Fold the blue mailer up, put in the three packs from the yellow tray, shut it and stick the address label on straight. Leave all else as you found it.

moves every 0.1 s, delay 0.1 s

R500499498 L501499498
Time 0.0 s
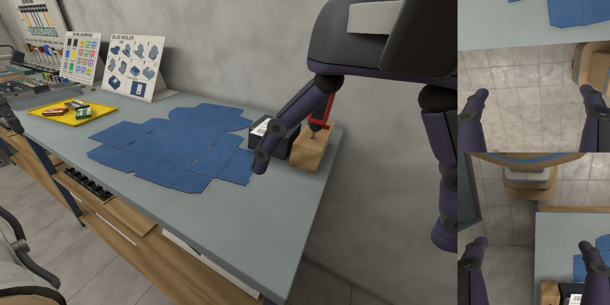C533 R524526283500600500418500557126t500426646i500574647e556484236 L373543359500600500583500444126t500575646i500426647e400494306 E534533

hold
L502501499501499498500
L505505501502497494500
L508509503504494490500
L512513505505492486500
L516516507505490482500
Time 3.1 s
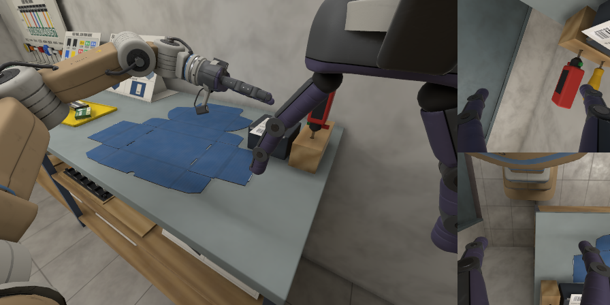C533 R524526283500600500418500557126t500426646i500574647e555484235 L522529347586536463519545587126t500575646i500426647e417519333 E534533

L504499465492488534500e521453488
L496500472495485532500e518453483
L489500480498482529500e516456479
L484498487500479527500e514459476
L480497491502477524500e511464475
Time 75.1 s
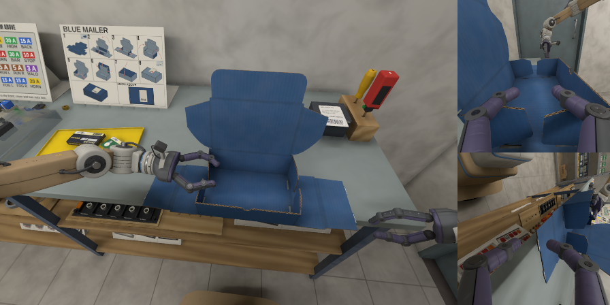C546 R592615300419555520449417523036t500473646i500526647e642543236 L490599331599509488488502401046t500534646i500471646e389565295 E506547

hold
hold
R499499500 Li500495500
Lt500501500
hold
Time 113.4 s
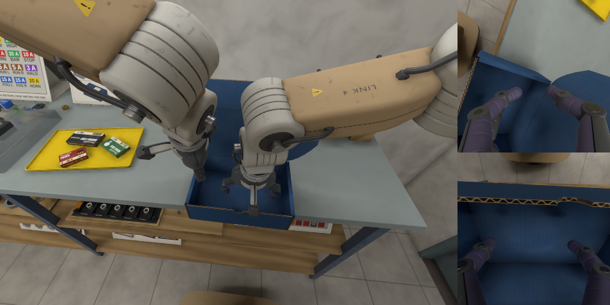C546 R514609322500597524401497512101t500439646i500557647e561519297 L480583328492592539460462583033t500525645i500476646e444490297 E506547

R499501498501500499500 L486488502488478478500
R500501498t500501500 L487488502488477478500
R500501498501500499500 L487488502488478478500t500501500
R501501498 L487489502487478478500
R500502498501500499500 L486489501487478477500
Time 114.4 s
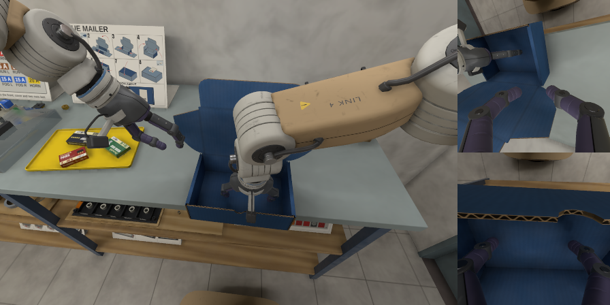C546 R514614322503597526401500512100t500441646i500558647e558522297 L467571330552585513415549520034t500526646i500475647e385509291 E506547

R501510498 L494487508480483482500
L498486512476486484500
R502508499 L501485515473489484500
L502484517472489484500
Ri500501501 L501485516472489484500
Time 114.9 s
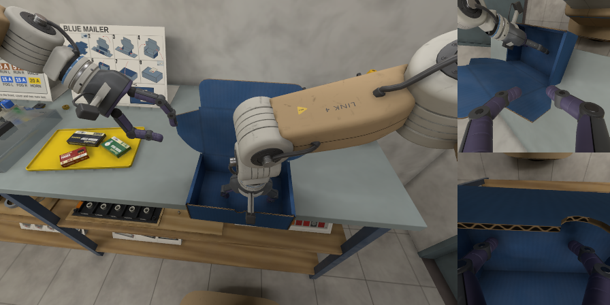C546 R514615322503596526401500512100t500441646i500558646e558522297 L466564337573568495433570474034t500526646i500475647e382517292 E506547

Rt500501501 L501485514473489485500
L501485514472489484500
L502485514472489484500
L502486514472489484500
Rt500502501 L502486513473489485500
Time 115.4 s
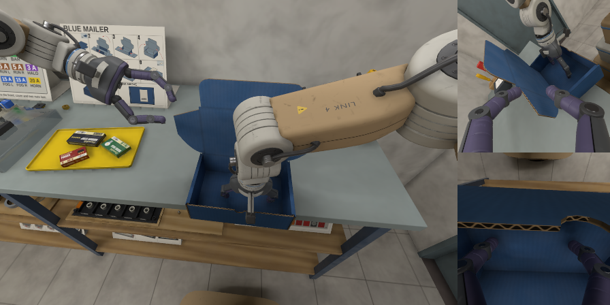C546 R514615322503597526401500512100t500441646i500558646e558522297 L467556344590540484461559430034t500526646i500475647e384526297 E506547

L502486512473489485500
Ri500502501 L503486512472489484500
L505487511474489485500
L513490506482492489500
L522493501491496494500
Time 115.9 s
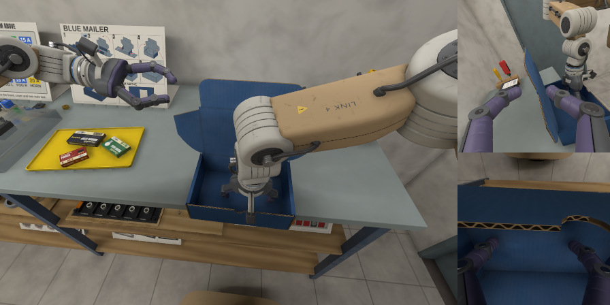C546 R514615322503597526401500512100t500441646i500558646e559522297 L469549350599511489487528405034t500526646i500475647e385541297 E506547

L533496497497499497500e509511505
L539498495
L542499494
L539499495
L526499496500499500500
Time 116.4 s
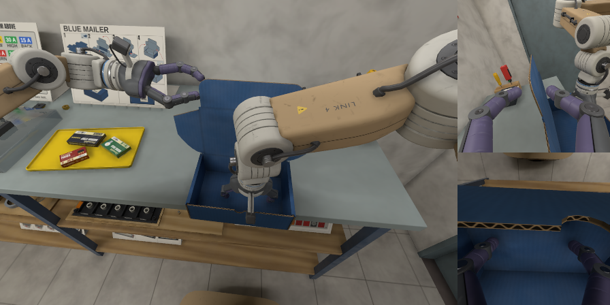C546 R514615322503597526401500512100t500441646i500558647e558522297 L488549348599508490488526404034t500526646i500475647e391546302 E506547

Ri500502501 L510498498
R501509498
hold
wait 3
L502499498
hold
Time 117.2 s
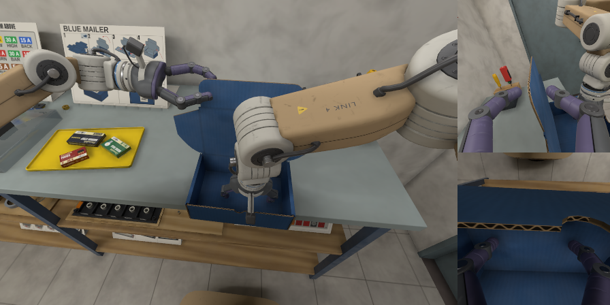C546 R514615322503596526401500512100t500441646i500558647e558522297 L490549348599508491489526404034t500526646i500475647e391547302 E506547

hold
L501499499
hold
Lt500495500i500505500
Rt500502500
Li500505500
Lt500495500i500505500
Li500505500
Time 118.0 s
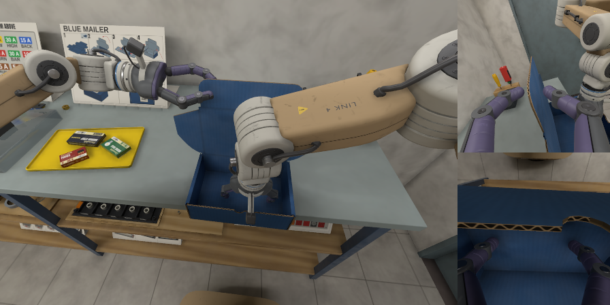C546 R514615322502596526401499512100t500441646i500558647e558522297 L490549348599508491489526404024t500521646i500480647e391547302 E506547

Rt500502501i500502500 Lt500496500i500505500
Lt500496500i500505500
Lt500496500i500505500
Lt500496500i500505500
Lt500495500i500505500
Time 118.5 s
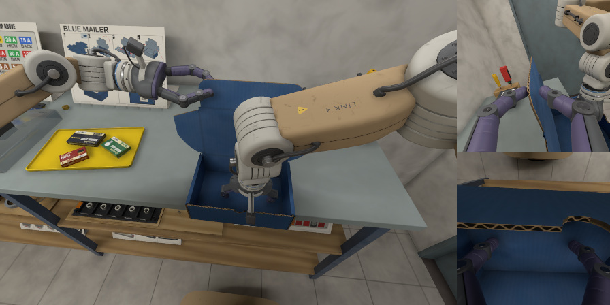C546 R514615322503596526401500512100t500441646i500558646e558522297 L490549348599508491489526404012t500515646i500486647e391547302 E506547

Lt500495500i500505500
Lt500495500i500505500
Lt500495500i500505500
Lt500497498i500506497
Rt500502502 Lt500489494i500519490
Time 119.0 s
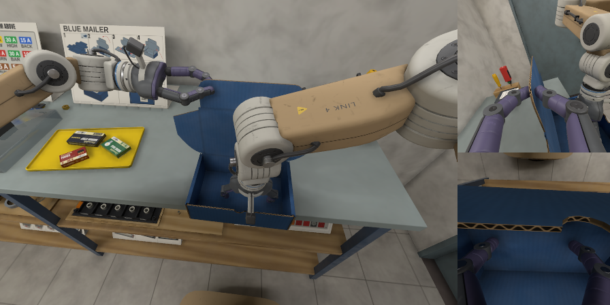C546 R514615322503596526401500512100t500441646i500558646e558522297 L490549348599508491489526404000t500508647i500491648e391547302 E506547

Ri500502501 Lt500481489i500530481
Lt500478487i500532479
R501509499500500500500 Li500531480
hold
Lt500479488
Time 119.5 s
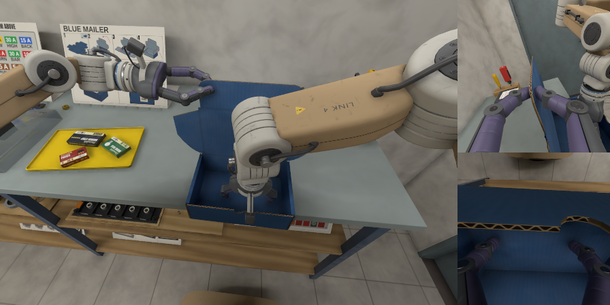C546 R514615322504596526401500512100t500442647i500558647e558522297 L490549348599508491489526404000t500507645i500494646e391547302 E506547

Rt500502500
L500500494503500500500
L500501484508501499500
L499503476512501499500
Rt500502500 L499506474514501499500
L500509475516500499500
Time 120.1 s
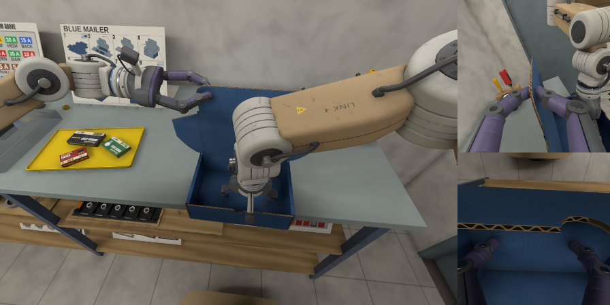C546 R514615323503596527401500512100t500441646i500558647e558523298 L490549341599508491489540409000t500507645i500494646e386549298 E506547

Rt500502500i500503501 L500513476517500498500
L500517481517501498500
L501520488517501499500
L502523497518500500500e496503495
Rt500502501 L503527505518500500500
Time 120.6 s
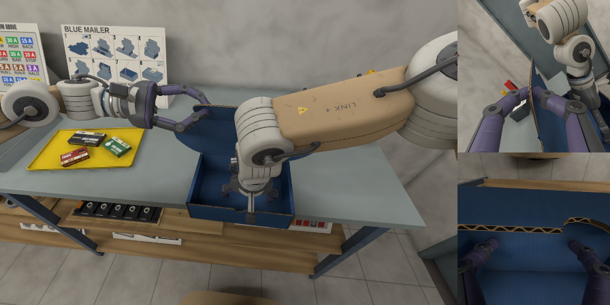C546 R514615323503596527401499512100t500441646i500558647e559523298 L489553333600505493491564424000t500505644i500492646e382552293 E506547

L503524512518500499500
L504522516517500499500
Ri500503500 L505520518516500499500
L505519519514500499500
L505519521513500500500
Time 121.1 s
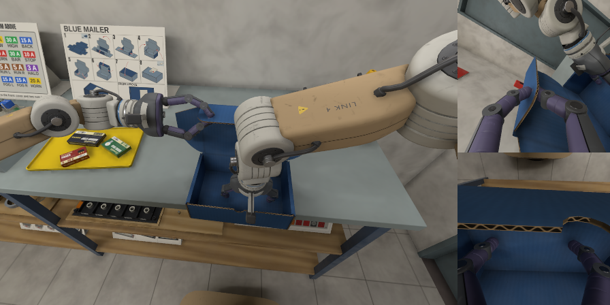C546 R514615323503596527401499512100t500441646i500558647e559523298 L490563340600503495494585448000t500505644i500491647e384554295 E506547

Rt500502501 L505519521513499500500
L504516515510499500500
L503511507
hold
Lt500482489i500535478
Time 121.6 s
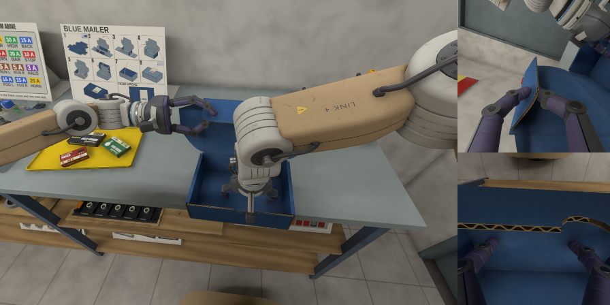C546 R514615323503596526401500512100t500441646i500558646e558523298 L490568348600501496497594465000t500505644i500490647e390556299 E506547

hold
L501503496497500502500t500490495i500519491
L498500491t500499500i500501500
L496496487496500502500t500502500i500498500
L495494487496500502500t500504500i500497500
Rt500502501 L493492488497500501500t500512500i500493499
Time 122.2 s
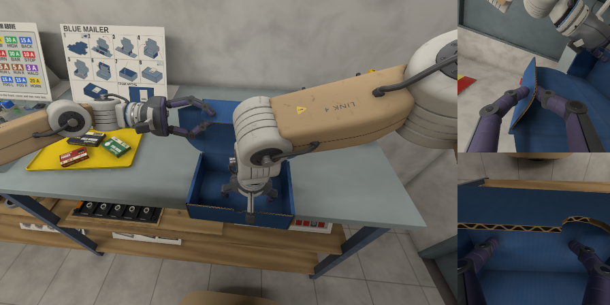C546 R514615323503596526401500512100t500441646i500558646e558522297 L489567344600503496496592462004t500507645i500486648e388556297 E506547

L490490489t500524501i500480498
L485489489t500526501i500470496
L480487491499501500500t500522501i500471496
L477488494i500487499
L474490496501500500500t500506500i500500501
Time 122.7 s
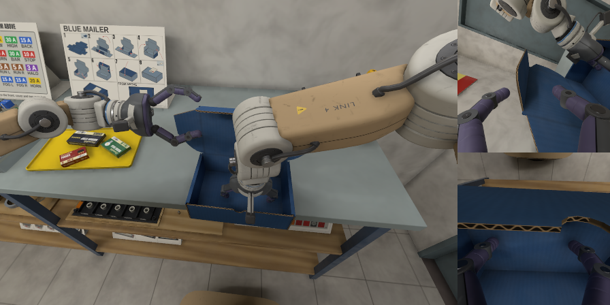C546 R514615322503596526401500512100t500441646i500558646e558522297 L480561340600503496495591460069t500539646i500453645e379552290 E506547

L472497501503498500500i500506502
L468506507507497501500
L465514513509496501500
L464517516510495501500
L473518519509496500500i500501500
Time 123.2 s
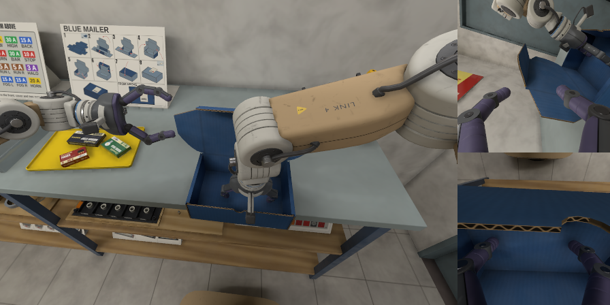C546 R514615323503596526401500512100t500441646i500558646e558522297 L463565344600505502496595470065t500541646i500459647e374550284 E506547

L491518522506498500500
L505519526504499500500
L510519528503500500500
L508515521
L505507510
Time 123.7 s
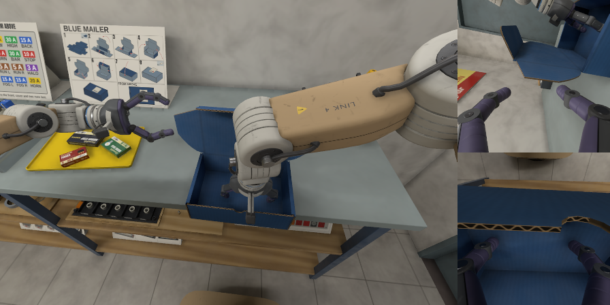C546 R514615322503596526401500512100t500441646i500558646e558522297 L462574356600503504497597478065t500541646i500459647e381553291 E506547

Ri500503501
hold
hold
Rt500502500 L516500503500501500500
L529501505499502500500
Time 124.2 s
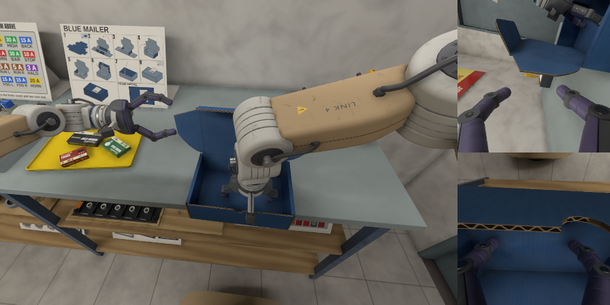C546 R514615323503596527401500512100t500441646i500558647e559522298 L464576358600504504497597478065t500541646i500459647e385554295 E506547

L531501500499504499500
L522500491499506499500
L511501483497506499500
Rt500502501 L504500479493504500500
Ri500503500 L502501479489502501500
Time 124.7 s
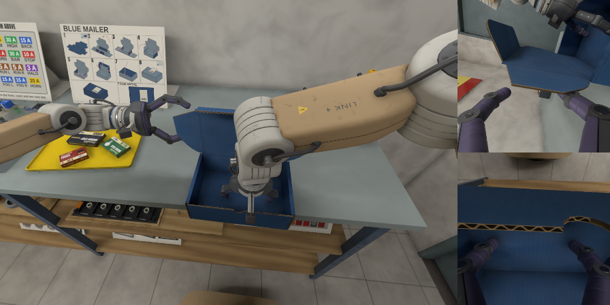C546 R514615322503596526401499512100t500441646i500558647e558522297 L473576353600502495497596473065t500541646i500459647e388556297 E506547

L505502481485501502500e491500493
L509503485482501502500
L512502488481501502500
L515503491480501502500t500502501
L517503494481500501500t500503501
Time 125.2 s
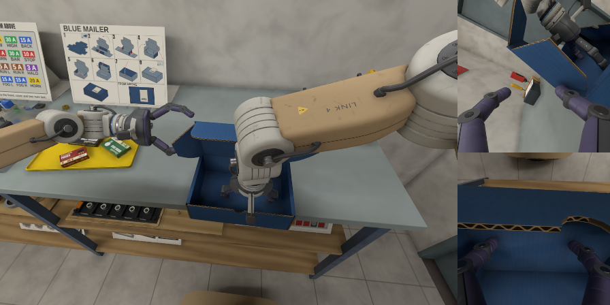C546 R514615322503596526401500512100t500441646i500558646e559522297 L477579347600504493493584446063t500539646i500459647e387557295 E506547

L518503496480499501500t500504501
L519503497480499502500
L519504499480498502500t500504500
L519504502481497502500t500503500
L518504505481496501500
